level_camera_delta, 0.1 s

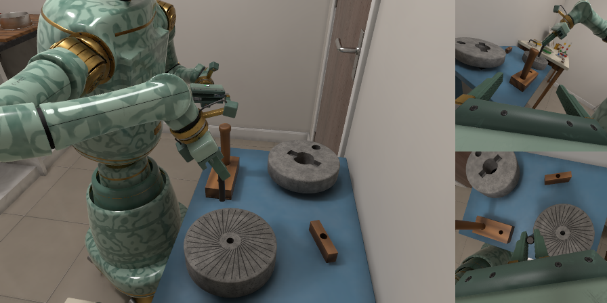R -18 428 540, 42 90 14, 32 0 -95, 13. L -56 470 896, 22 15 -96, -96 -17 -24, 110. Camera 599, -1 57 82, 100 2 0

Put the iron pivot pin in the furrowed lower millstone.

R502496465500519500487 L500500500
